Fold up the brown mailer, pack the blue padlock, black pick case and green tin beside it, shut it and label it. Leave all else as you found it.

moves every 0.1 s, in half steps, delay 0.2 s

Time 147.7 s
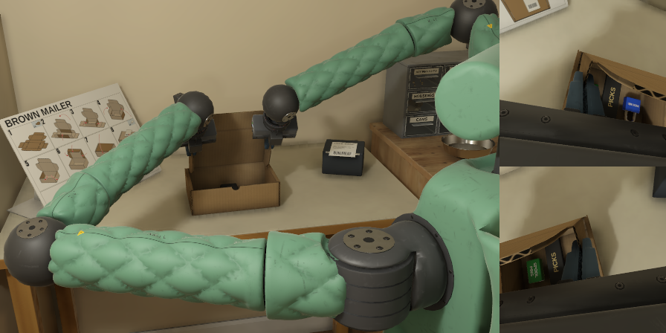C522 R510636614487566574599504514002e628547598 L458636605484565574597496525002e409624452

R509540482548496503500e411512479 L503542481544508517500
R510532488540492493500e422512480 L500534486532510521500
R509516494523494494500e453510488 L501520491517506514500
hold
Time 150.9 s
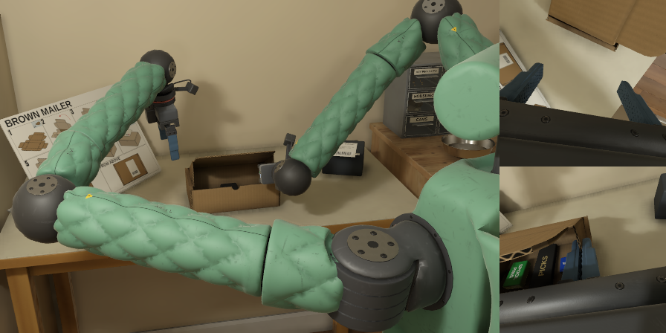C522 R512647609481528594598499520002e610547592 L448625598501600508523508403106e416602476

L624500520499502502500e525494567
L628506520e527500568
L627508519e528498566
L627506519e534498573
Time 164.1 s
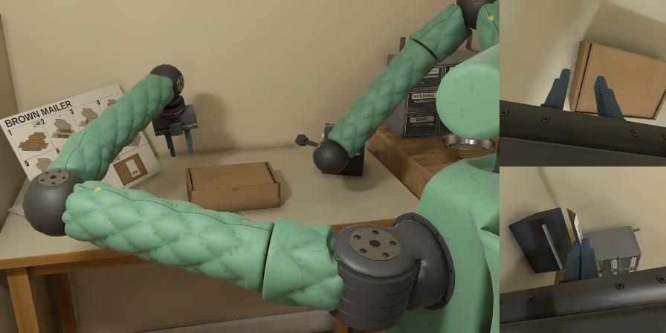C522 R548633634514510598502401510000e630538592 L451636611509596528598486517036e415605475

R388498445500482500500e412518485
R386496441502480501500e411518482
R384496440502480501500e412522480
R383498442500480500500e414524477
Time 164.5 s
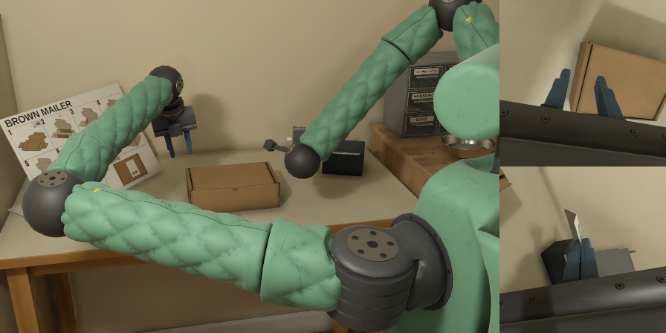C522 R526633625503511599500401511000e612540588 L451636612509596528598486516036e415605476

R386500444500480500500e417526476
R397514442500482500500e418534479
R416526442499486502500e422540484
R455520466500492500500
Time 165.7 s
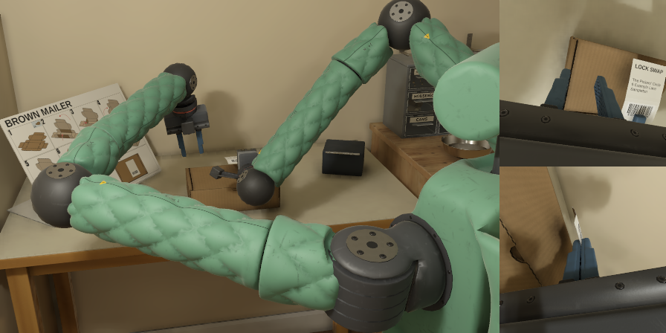C522 R492643605484510598498401510000e587550582 L467638617505599515598492517036e421601491

R503518492 L602528527478502507500e557500602
R503510495 L566542517485500504500e536514565
R502506497 L527548506
L507542500
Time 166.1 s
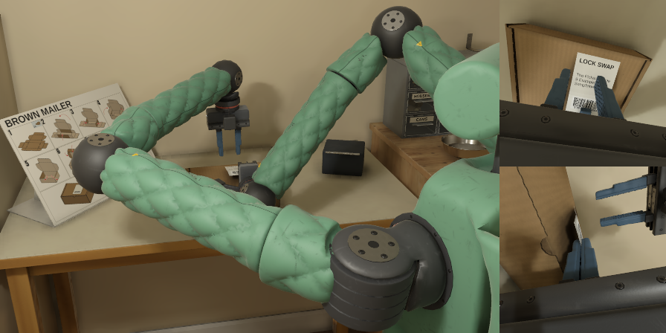C522 R492649604484510598498401510000e584553582 L488645623500600500599500517036e432599509

L503528499
R504496498 L503516499
L504512498
L504506498
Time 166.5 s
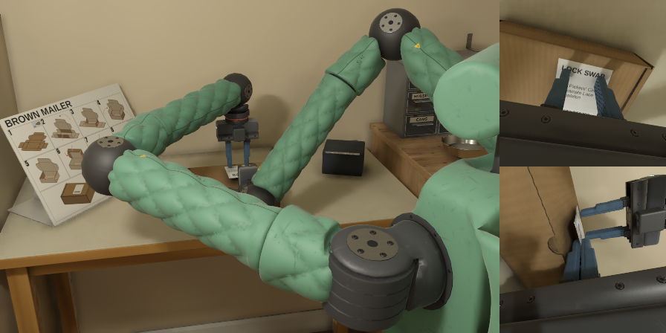C522 R492649604484510598498401510000e584554582 L488652623500600500599500517036e432602511

hold
hold
R503498499500500500513
hold
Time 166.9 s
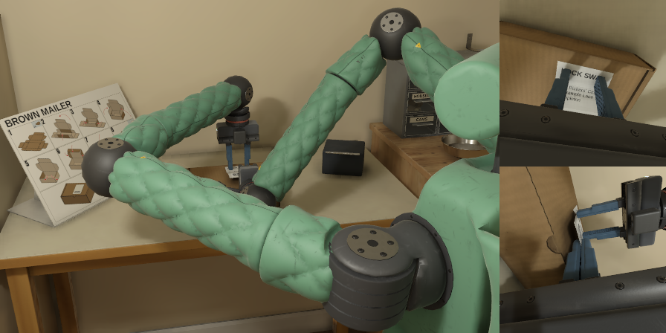C522 R492649604484510598498401510000e584554583 L489652623500600500599500517036e432603511

hold
hold
R501496498
R502492494
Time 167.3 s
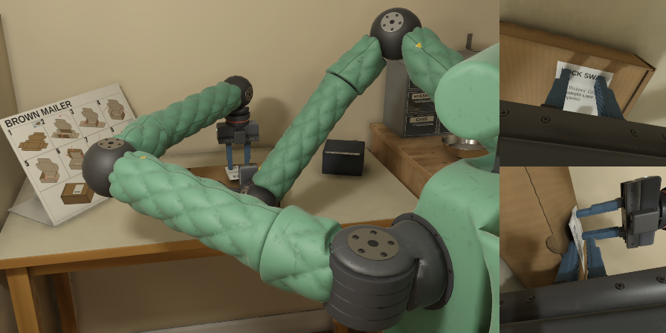C522 R492649604484510598498401510012e584554583 L489652623500600500599500517036e432603511

R506488480e492500494
R509488461e488498490
R511492447e483502489 L501504498
R513498444e481508490
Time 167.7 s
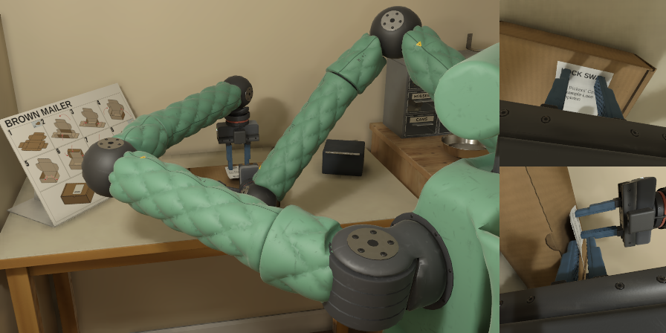C522 R493647599484510598498401510013e584552581 L489652623500600500599500517036e432603511

R511512454488500499500e494514506
R505534477466500494500
R503540499463500495500
R500532514479500498500
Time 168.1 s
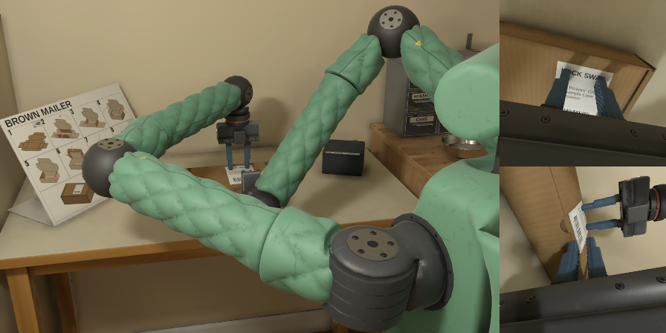C522 R494652590484526595496403526013e585553583 L489652623500600500599500517036e432603511

R498518513
hold
R502498501
hold
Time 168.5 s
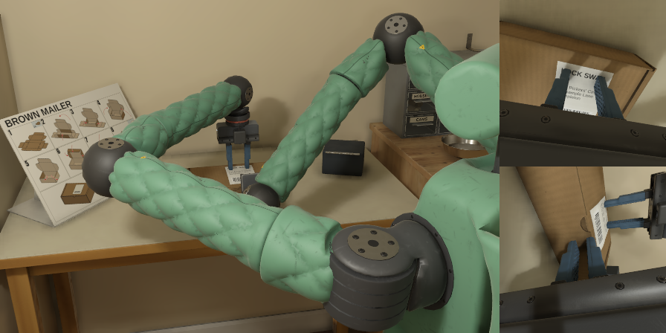C522 R494656592484531594495405531013e587557587 L489652623500600500599500517036e432603511

hold
L505506477
L509506458
L510506444e481508471
L510506444e483506472
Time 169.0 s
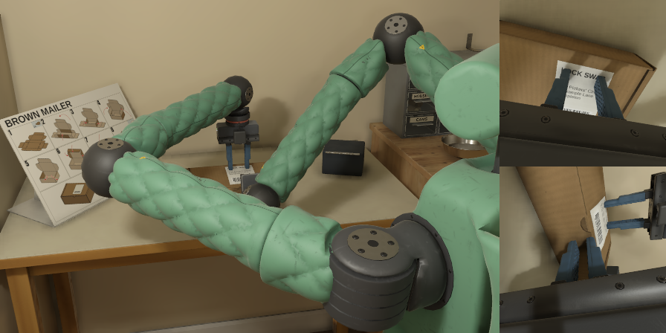C522 R494656592484531594495405531013e587557587 L489653619500600501599500517036e430603508

L511506447e485508476
R502498504 L513506448
L514506447
L513506448
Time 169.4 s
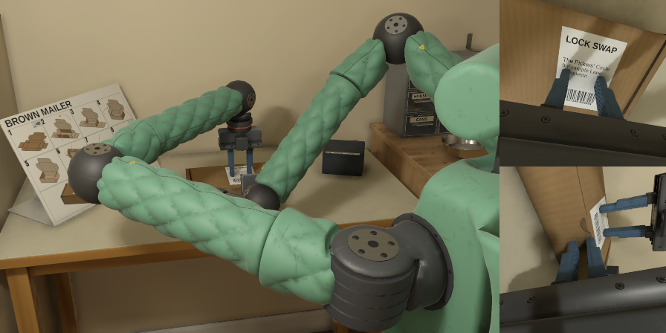C522 R494656592484531594495405531013e587557587 L491653610500600501599500517036e426603501

L507506464
hold
hold
hold
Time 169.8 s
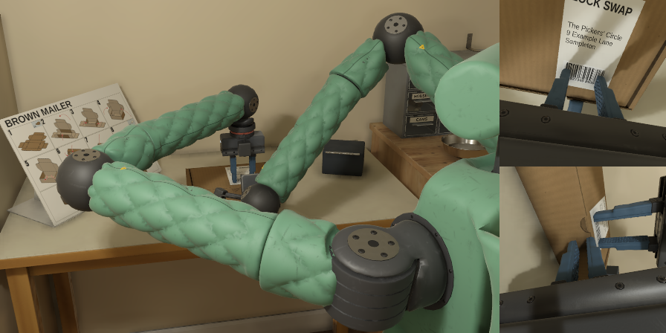C522 R494656592484531594495405530013e587557587 L492653602500600501599500517036e423603496

R521476476495502504500 L491464496498500499503
R543454447492504509522e527478503 L473428494502500501513e497476486
R562442445487508516500e547474512 L449420490506500502500e489474466
R572440456482510519540e567480525 L426436485511500502511e481490449
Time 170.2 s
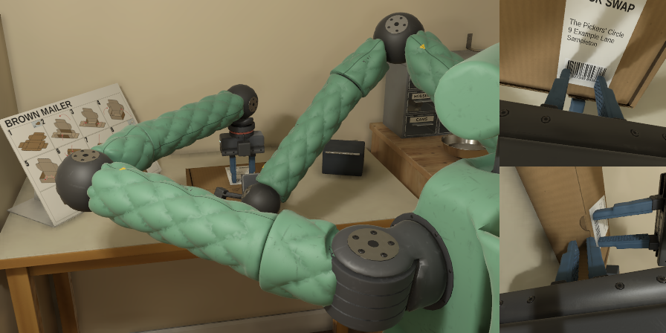C522 R496653589484533593498406533013e590554587 L490649602500600501599500517048e423600494

R576444469480512520538e579486536 L409450485512500503500e476502441
R574446472480512520539e581490534 L405458488512500503510e476506441
R574446472480512523500e583492531 L405460488513500502500e478506442
R570448474481510521500e579494529 L406458486513500502510e484506444
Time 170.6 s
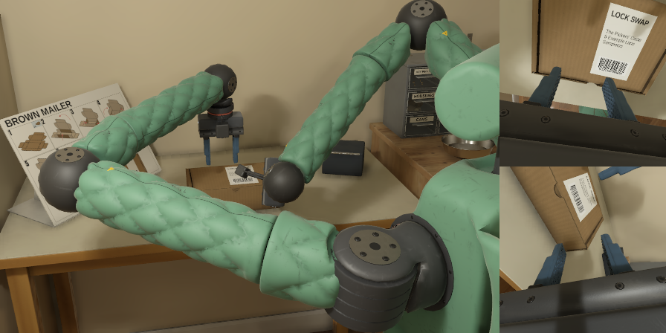C522 R513640579486544589515412546078e607548592 L470635599498599510599500516070e418598481

R544466484490506512500 L406456486512500503500e484508448
R517488492 L413460486512500503500e488506456
L444478490
R500498500
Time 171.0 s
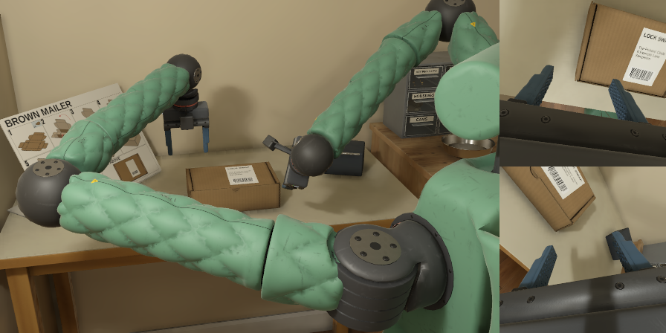C522 R522633575485550585526419552080e619546595 L450627596497598519599500516080e414598468

L503496502
L506494502
hold
hold
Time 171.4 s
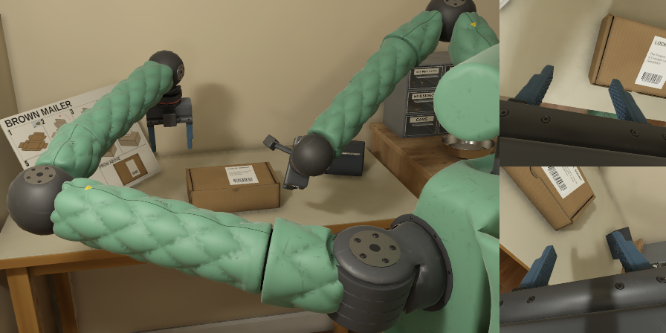C522 R522633575485550586526419552080e619546595 L447626596497598520599500516080e414598467

hold
hold
hold
hold
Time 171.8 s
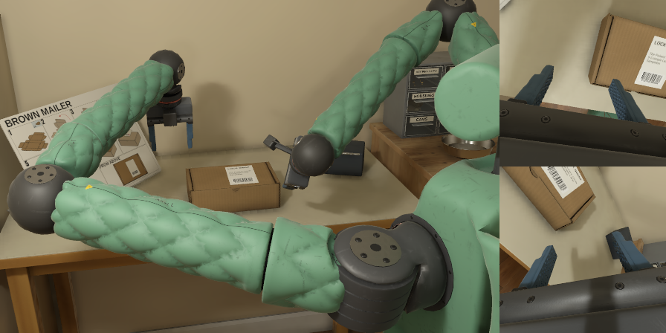C522 R522633575485550586526418552080e619546595 L447626596497598520599500516080e414598467

hold
hold
hold
hold
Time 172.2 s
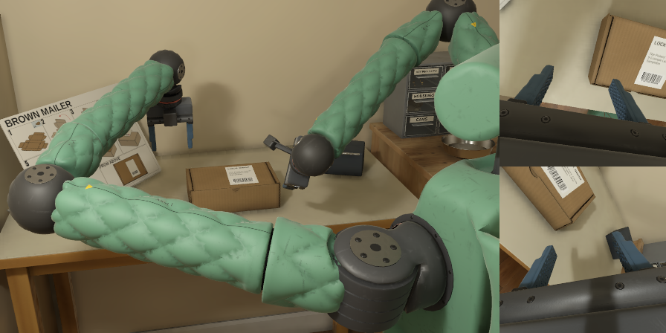C522 R522633575485550586526418552080e619546595 L447626596497598520599500516080e414598467

hold
hold
hold
hold
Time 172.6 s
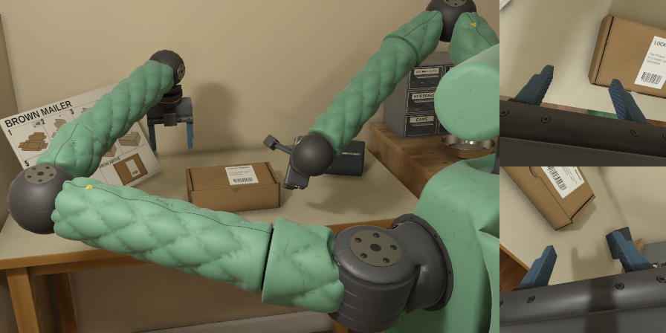C522 R522633575485550586526418552080e619546595 L447626596497598520599500516080e414598467

done
